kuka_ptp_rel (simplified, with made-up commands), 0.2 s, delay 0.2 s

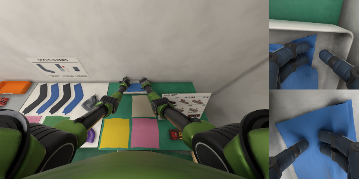R joints -13 33 37 -27 -25 -144, 716 -96 823, 14 1 -99, -99 4 -14, 15, tips 0 -17 146, 12 15 146, -12 15 146. L joints -14 35 31 -52 -17 -120, 741 91 826, 28 0 -96, 96 3 28, 15, tips 0 17 146, 12 -16 146, -12 -16 146. Torso joints 738. Base. Head 0 58. Camera 103 1 1729, 53 0 -85, 0 -100 0

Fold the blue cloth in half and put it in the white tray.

R: PTP_REL {A1 -0.18, A2 -2.00, A3 5.23, A4 1.94, A5 -3.09, A6 -2.54}
R: GRIP(19.0)
R: SET_index({index_x 0.0, index_y 1.1, index_z -0.1})
L: PTP_REL {A1 -0.04, A2 -2.32, A3 6.28, A4 9.50, A5 -3.12, A6 -9.81}
L: GRIP(16.3)
